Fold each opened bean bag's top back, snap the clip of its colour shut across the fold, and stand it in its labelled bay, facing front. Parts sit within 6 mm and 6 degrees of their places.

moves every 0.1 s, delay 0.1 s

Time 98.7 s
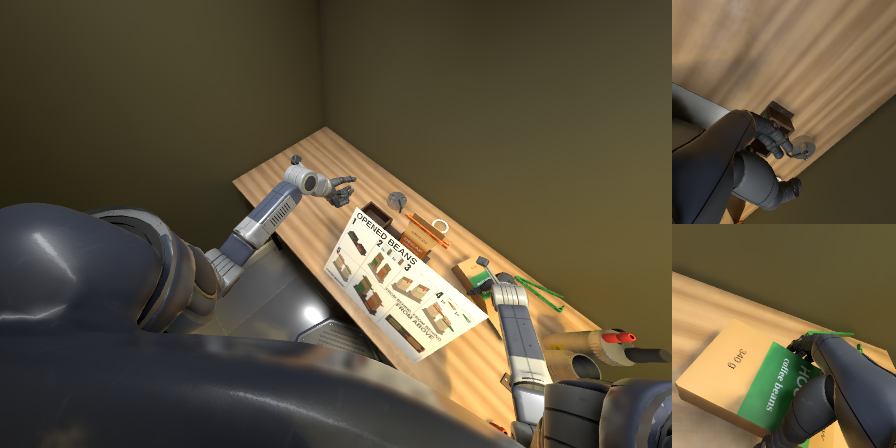C561 R629695299494599513591500541096t515481620i521612621m504612622r487613618l472610598e583621210 L512650374583521552519402509031t515476625i524430626m506430625r490460566l478461559e432622286 E517561

hold
Rt500507503i500494503m500495503r500496503l500495503
hold
Rt500504502i500494503m500495503r500495503l500495503
Rt500500499i500501500m500494501r500493501l500497502
Rm500494500r500493500
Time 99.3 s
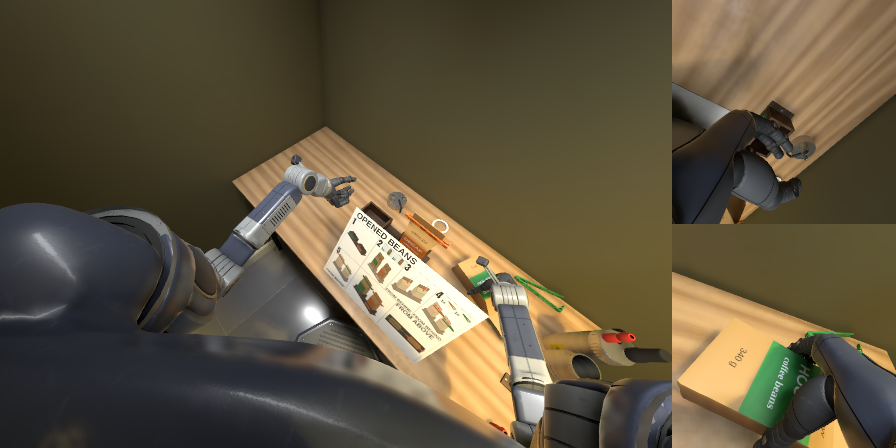C561 R629694299494599513591500541096t515484621i521609623m504607625r487608621l472604602e583621210 L512650374583521552519402509031t515476625i524430626m506430625r490460566l478461559e432622286 E517561

Ri500499500r500495500
Rt500499500m500495500r500495500
Rt500498499m500495500r500494500
Rm500495500l500503499
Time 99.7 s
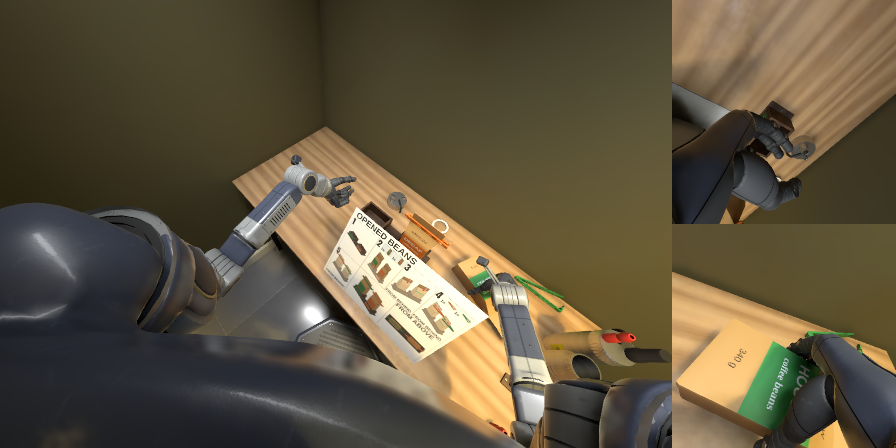C561 R629695299494599513591500541096t515484621i521608623m504600625r487600621l472603603e583621210 L512650374583521552519402509031t515476625i524430626m506430625r490460566l478461559e432622286 E517561

Rt500505501i500498501m500499500r500500501l500504498
Rt500516504i499492502m500497500r500502500l500502499
Rt500526505i499486503m500494500l500499501
Rt501527504i499487503m500492500l500497502
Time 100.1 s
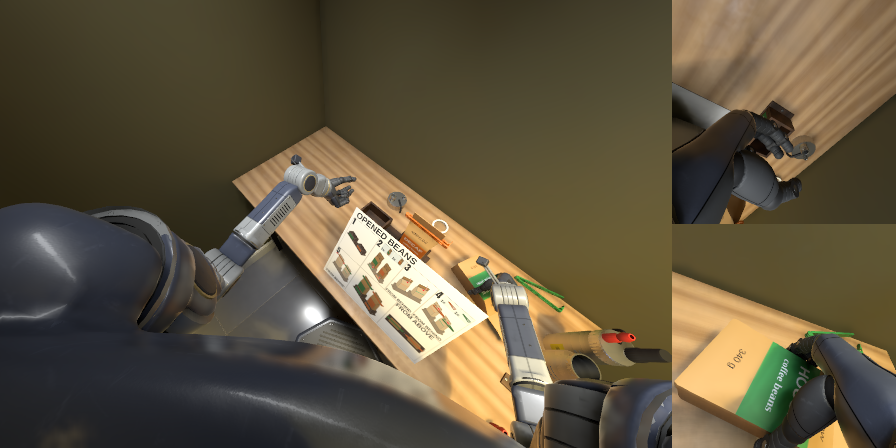C561 R629695299494599513591500541096t515490622i521603624m504598625r487599622l472606601e583621210 L512650374583521552519402509031t515476625i524430626m506430625r490460566l478461559e432622286 E517561

Rt501524504i500488504m500487500r500498500
R500497499t501524504i500488504m500486500r500496500
R500492499i500486504m500488500l500499501
R500483500t500522503m500491499
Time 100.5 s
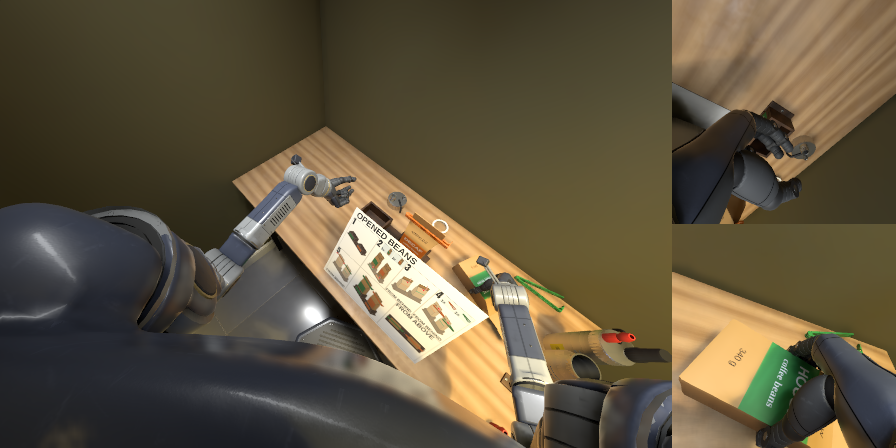C561 R629694299494599513591500541089t515495624i521603625m504594626r487596621l472604603e583621210 L512650374583521552519402509031t515476625i524430626m506430625r490460566l478461559e432622286 E517561

R499474500e507495494
R498468503500498498500e509494495
R497463509499495494500t502526502i499486501m500489499r500498500l500501499e510495499
R495461517498492491500i499486501m500489499r500494500e512496504
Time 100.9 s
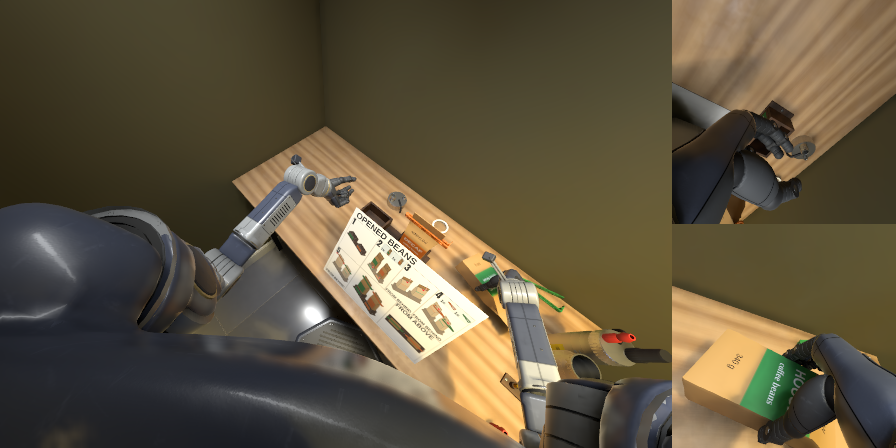C561 R629683301496599512590498543080t514499625i521597627m504591625r487595621l472603603e586619207 L512650374583521552519402509031t515476625i524430626m506430625r490460566l478461559e432622286 E517561

R494460522498490488500i499486501l500502499e514496509
R492461525498489487500i500488500l500503498e515495512
R492461524498488486500e515494513
R491463522498488485500m500492499r500499500l501498501e516493512
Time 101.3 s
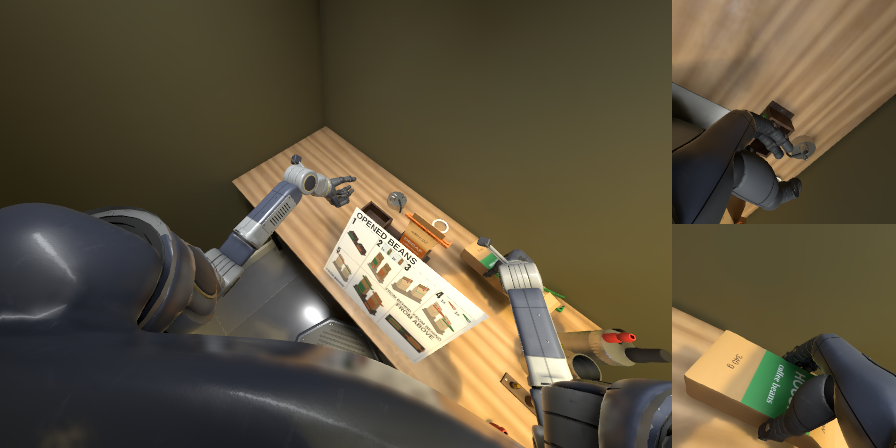C561 R627666310513599509581484556071t515503626i521591628m504588625r487590621l472605602e592616212 L512649373583521552519402509031t515476625i524430626m506430625r490460566l478461559e432622286 E517561

R491464521498488485500t500521500i500492500m501488499r500498500l500497502
R490465520498487486500
R490466518498488486500r500495500l500498501
R490468516498488486500
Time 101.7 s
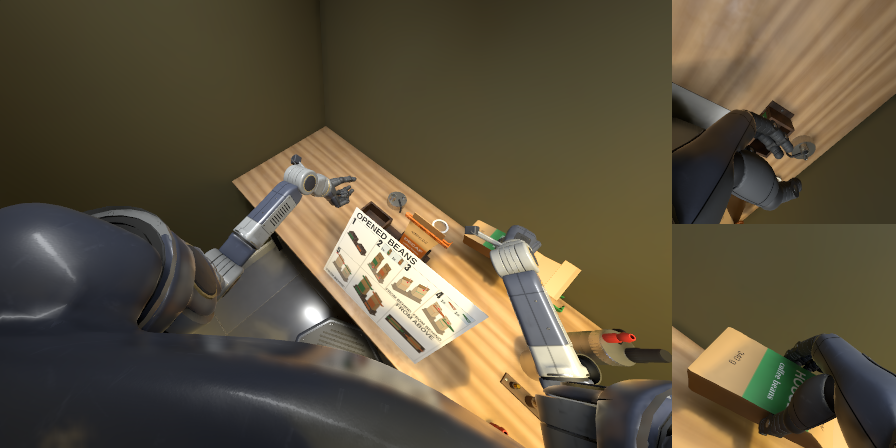C561 R624650320532594510564470571069t516505627i521589627m504588625r487589621l472601604e599613217 L512649373583521552519402509031t515476625i524430626m506430625r490460566l478461559e432622286 E517561

R489469514499487486500e516488509
R489470512499488485500e516487508
R489471511498488485500
R488472510498488486500t498520499i500493500r500496500l500501499
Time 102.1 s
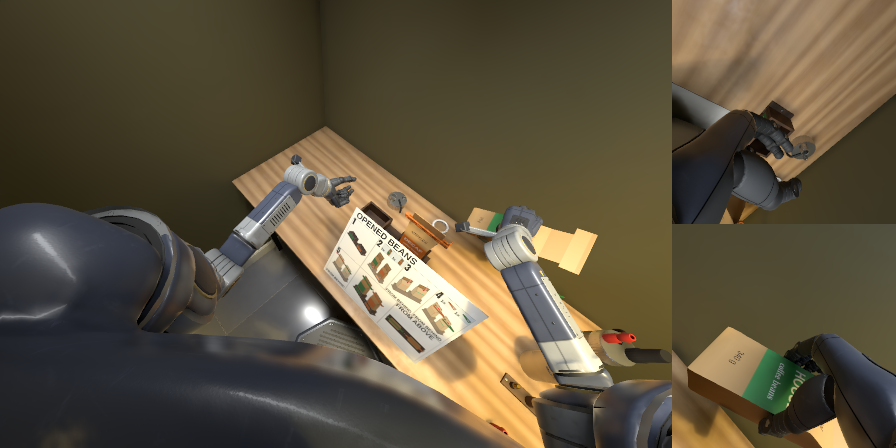C561 R620637327550585515542461582068t516505626i521588627m504587625r487588621l473599605e605608221 L512650373583521552519402509031t515476625i524430626m506430625r490460566l478461559e432622286 E517561

R488473508498488486500
R487475506498488486500m500489499l499505497
R487475505498487486500t498521499m500489499l499506497
R487476503498487486500
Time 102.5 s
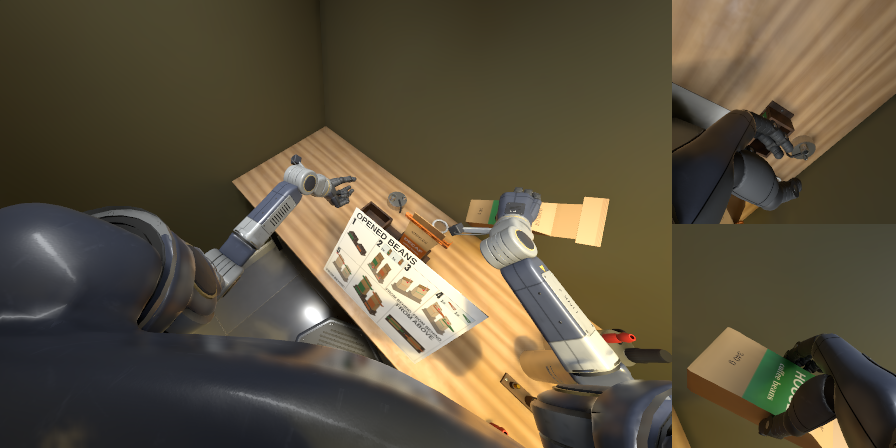C561 R616625331564573523517457589068t515504626i521587627m504586625r487587621l472602603e611602222 L512650373583521552519402509031t515476625i524430626m506430625r490460566l478461559e432622286 E517561

R487478502498488485500e514483502
R486479500498488485500e513482502
R485480499498488486500e512482500
R486481497498488486500
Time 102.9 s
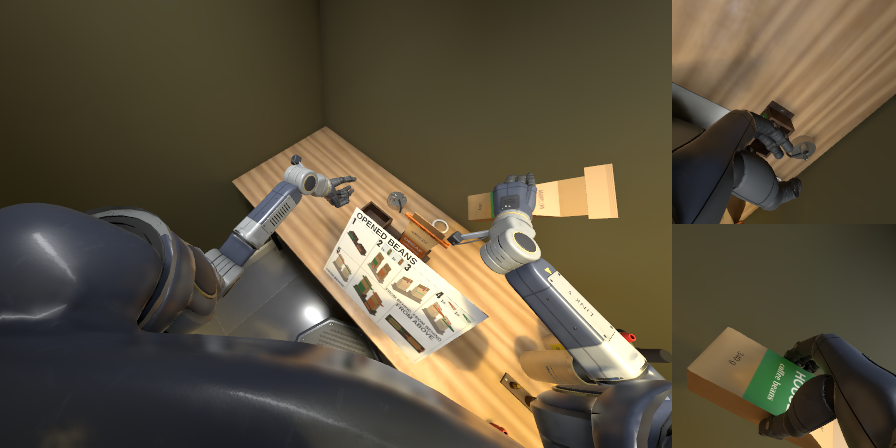C561 R610615332573559534490460591067t515504626i521587627m504586626r487587621l471606601e616595222 L512650373583521552519402509031t515476625i524430626m506430625r490460566l478461559e432622286 E517561

R486482495498488486500
R485483494498488486500
R485485493498488486500
R484485491498488486500
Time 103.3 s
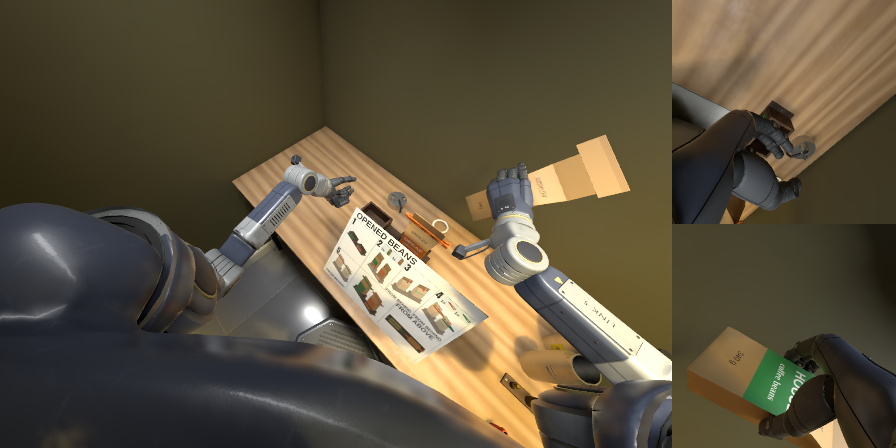C561 R604607331577544546465468588067t515504626i521587627m504586626r487587621l471606601e620586220 L512650373583521552519402509031t515476625i524430626m506430625r490460566l478461559e432622286 E517561

R484486489498488485500
R484487488498488485500
R484488487498488486500e507475491
R483490486498488486500t498522498i500493499r500496501l501499501
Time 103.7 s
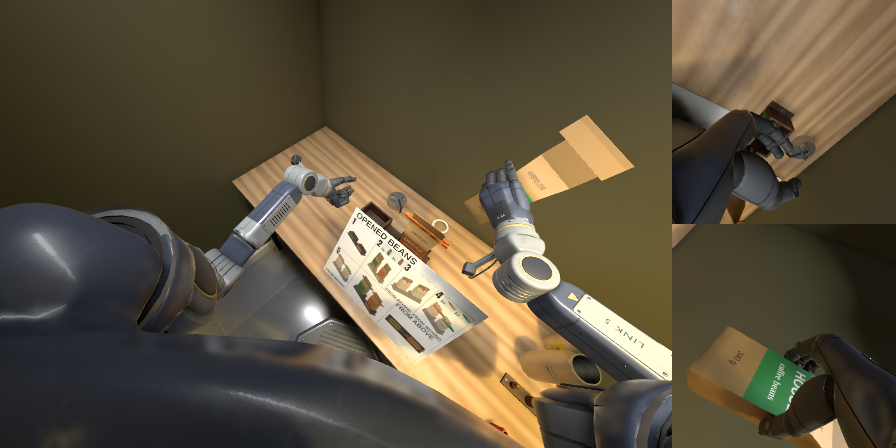C561 R598601327575528559444481580067t515504626i521587627m504586626r487587621l471606601e624577215 L512650373583521552519402509031t515476625i524430626m506430625r490460566l478461559e432622286 E517561

R483491484498488486500
R485492485498490488500
R488493487498492490500t498524497i500491499m500487499r500497500l500498501
R491495492499494493500
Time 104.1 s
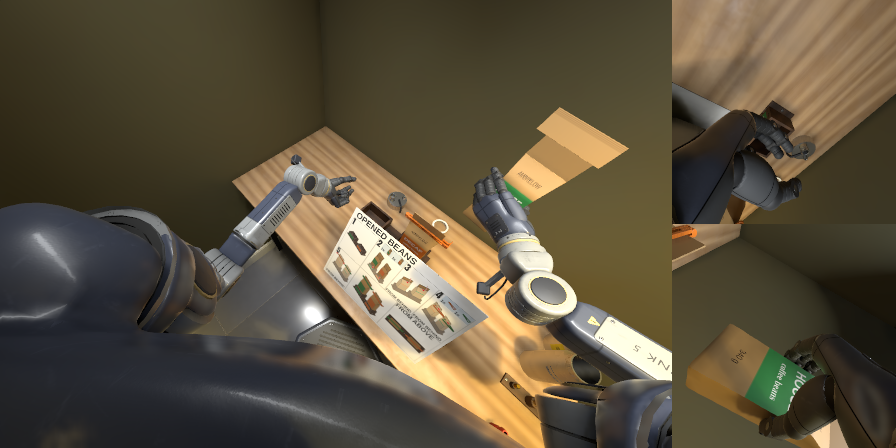C561 R591597322569516571429496570067t515505625i521587626m504586626r487586622l472604603e625568210 L512650373583521552519402509031t515476625i524430626m506430625r490460566l478461559e432622286 E517561

R496498496t498525497i500490499m500486499l500498501
Rl500498501
R499499499500500500500l499497501
hold
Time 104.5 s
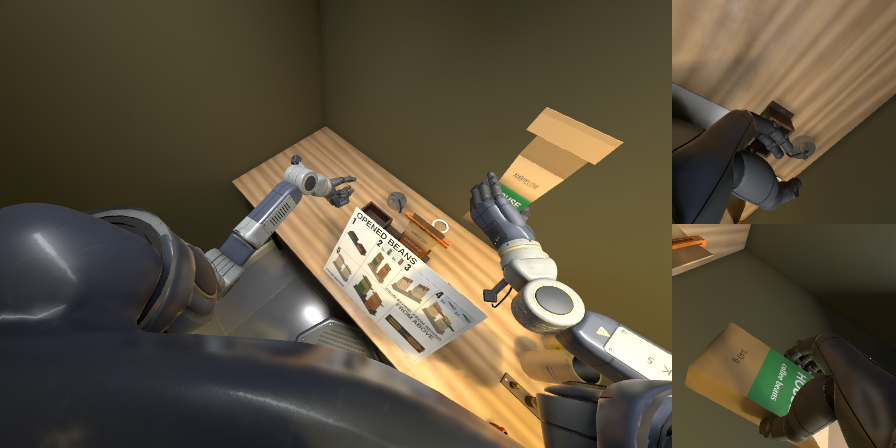C561 R589597320567514573426500567066t515505625i521586625m504585626r487586622l473598606e624567209 L512650374583521552519402509031t515476625i524430626m506430625r490460566l478461559e432622286 E517561

Rt498525498l500497501 B500502499
Rl500497501 B502510498
R498498499l500497501 B504521496
B505531494
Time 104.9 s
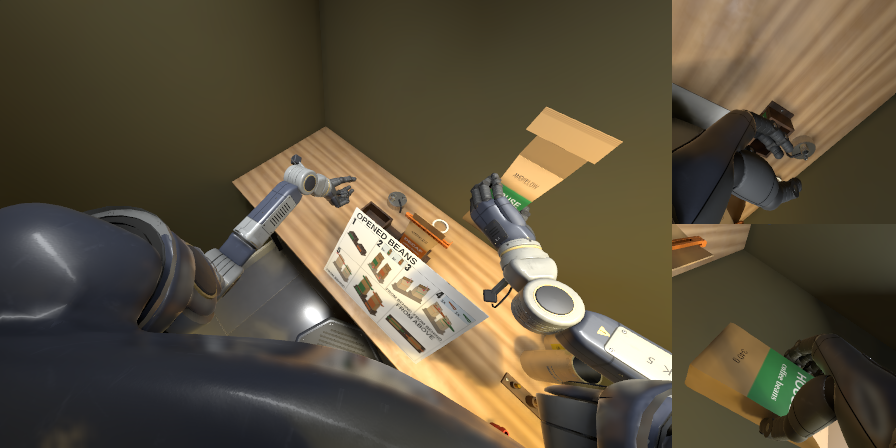C560 R589597321566514573426499567065t515505625i521585625m504585626r487586622l473590609e621567211 L511649374583521552520402509031t515476625i524430626m506430625r490460566l478461559e429622288 E517561

B507541493
B509549492
B510556490
B510560489
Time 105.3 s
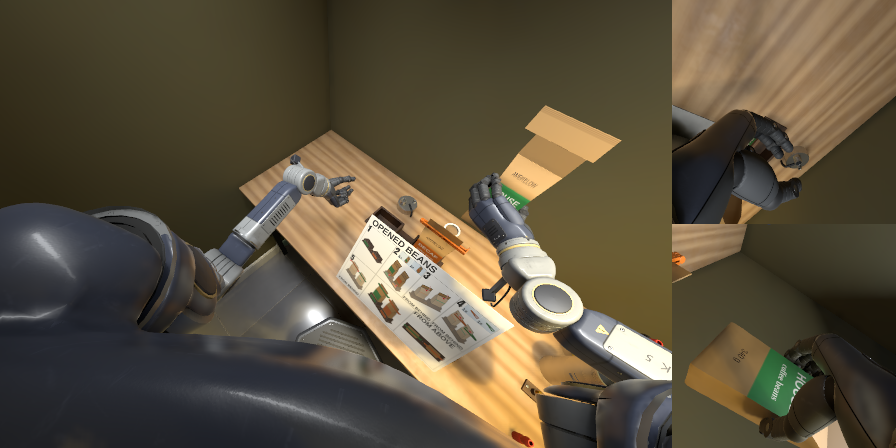C561 R589597321566514573426500567065t516505625i521585625m504585626r487586622l473588609e621567211 L511650374583521552519402509031t515476625i524430626m506430625r490460566l478461559e428622288 E517561

B511562488
B512562488
B511561489
B510558489
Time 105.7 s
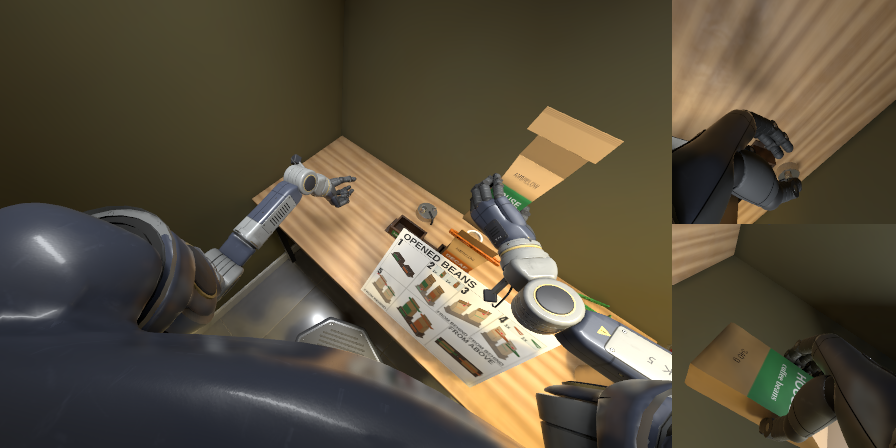C561 R589597320567514573426500567065t516505625i521585625m504585626r487586622l473588609e622567210 L512649374583521552519402509031t515476625i524430626m506430625r490460566l478461559e429622288 E517561

B510553490
B509547492
B506538493
B504528495
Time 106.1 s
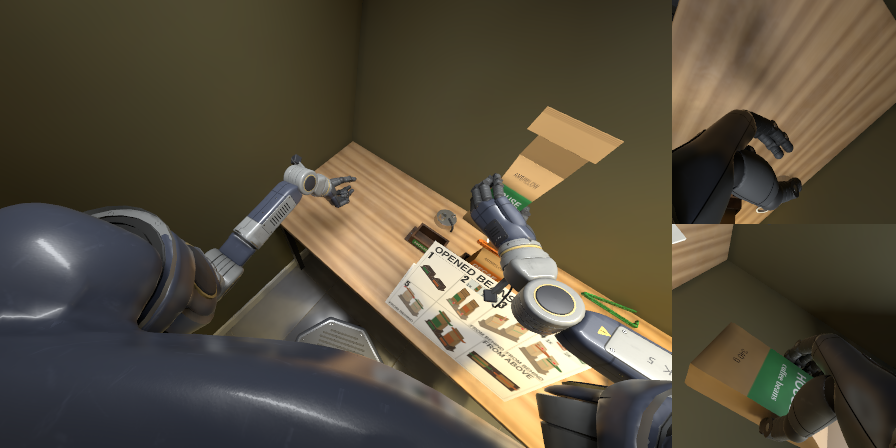C561 R590596320567514573426500567065t516505625i521585625m504585626r487586622l473588609e624567209 L513650373583521552519402509031t515476625i524430626m506430625r490460566l478461559e431622286 E517561

B503518497
hold
Rr501497500l499500500
hold
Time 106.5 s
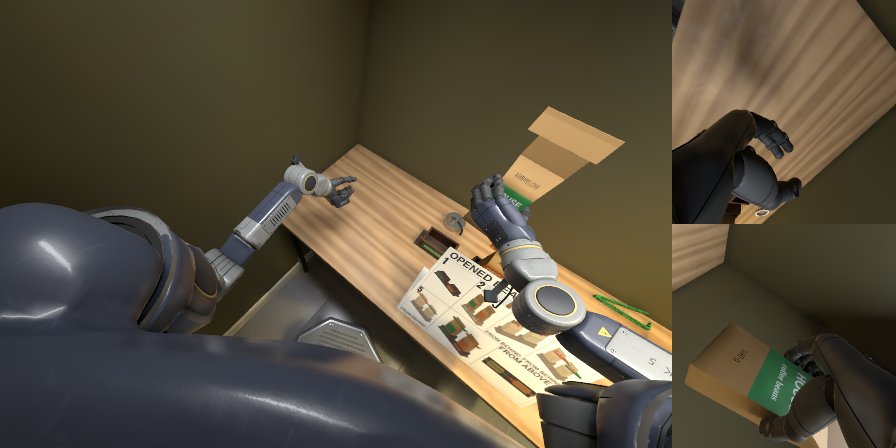C561 R590596320567514573426500567065t516505625i521585625m504585626r487586622l473589609e626567208 L513650373583521552519402509031t515476625i524430626m506430625r490460566l478461559e433622285 E517561

hold
hold
hold
hold
